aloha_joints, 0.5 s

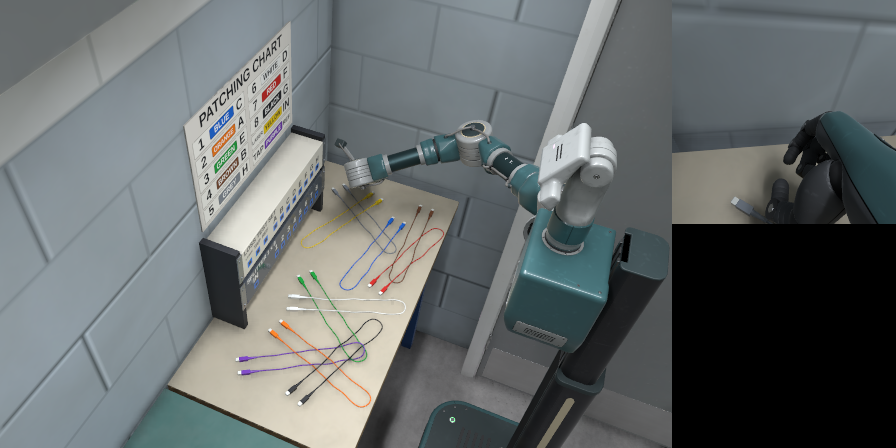R joints 76 46 -97 74 -140 95 -19, 627 -426 76, 43 -30 -85, -45 -89 8, 8, tips 18 31 107, 18 63 108, 6 43 74, -10 40 66, -21 39 60. Torso joints 696. Base. Camera 166 935 1345, 25 -65 -72, -92 -40 4
[1.331, 0.807, -1.696, 1.293, -2.451, 1.661, -0.325, 0.08, 0.018, 0.031, 0.107, 0.018, 0.063, 0.108, 0.006, 0.043, 0.074, -0.010, 0.040, 0.066, -0.021, 0.039, 0.060, 0.696, 0.000, 0.000, 0.000]

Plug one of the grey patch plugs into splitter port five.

[1.248, 0.720, -1.702, 1.102, -2.462, 1.581, -0.268, 0.08, 0.018, 0.030, 0.107, 0.017, 0.063, 0.108, 0.006, 0.043, 0.075, -0.011, 0.040, 0.066, -0.021, 0.040, 0.060, 0.696, 0.000, 0.000, 0.000]
